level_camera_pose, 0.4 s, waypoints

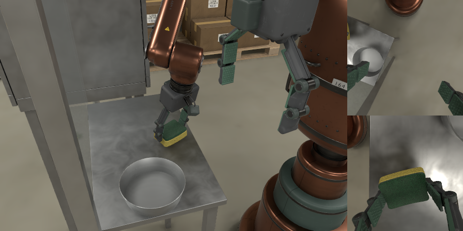R -9 556 695, -16 97 18, -75 0 -66, 83. L 125 248 375, 0 100 0, 43 0 -90, 138. Camera 606, 0 59 81, 100 0 0
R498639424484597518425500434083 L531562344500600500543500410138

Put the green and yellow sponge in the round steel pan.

R493627403479597513446500416082
